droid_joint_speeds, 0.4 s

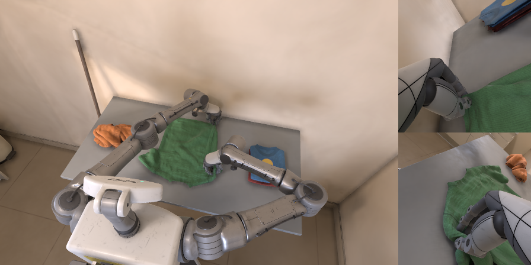R joints 58 75 -58 133 99 -62 -28, 474 -210 30, 1 -14 -99, -8 99 -14, 11, tips 16 36 135, 25 63 136, 6 64 135, -11 64 131. L joints 89 1 -62 25 104 -59 -44, 781 -159 36, 1 -5 -100, -24 97 -5, 0, tips 19 -51 130, 18 -64 136, 5 -57 133, -11 -55 132. Torso joints 654. Base. Camera -125 -241 1104, 61 11 -79, 19 -98 1

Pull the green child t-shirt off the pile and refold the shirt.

[-0.12, 0.31, 0.21, -0.09, 0.43, 0.16, -0.29, 0.66, -0.006, -0.026, 0.000, 0.000, 0.031, 0.000, 0.000, 0.032, 0.000, 0.000, 0.032, 0.000, 0.00, 0.00, 0.00, 0.00, 0.00, 0.00, 0.00, 1.00, 0.000, 0.000, 0.000, 0.000, 0.000, 0.000, 0.000, 0.000, 0.000, 0.000, 0.000, 0.000, 0.000, 0.000, 0.000, 0.000]
